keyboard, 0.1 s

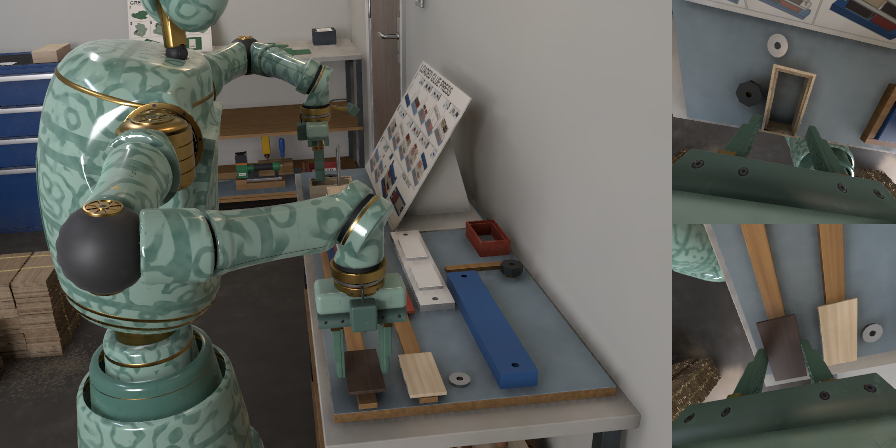R 11 522 751, 0 100 0, 100 0 9, 47. L -61 497 1486, 0 100 1, 5 1 -100, 63. Base. Camera 572, -2 39 92, 100 5 0

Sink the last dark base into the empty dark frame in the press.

R> r19 w6 x7
